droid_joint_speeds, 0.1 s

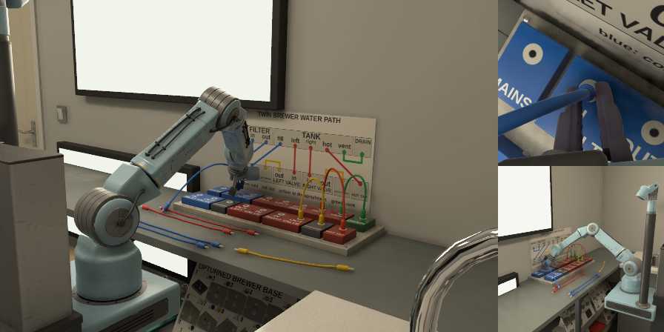R joints 11 52 33 83 -13 20 -35, 744 160 70, 49 41 -77, 65 -76 0, 12. Torso joints 538. Base. Camera -575 -856 474, 79 58 -19, 59 -81 2

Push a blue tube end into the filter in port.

[-0.02, 0.13, -0.03, -0.02, 0.00, -0.11, 0.01, 1.00, -0.001, 0.000, 0.000, 0.00]
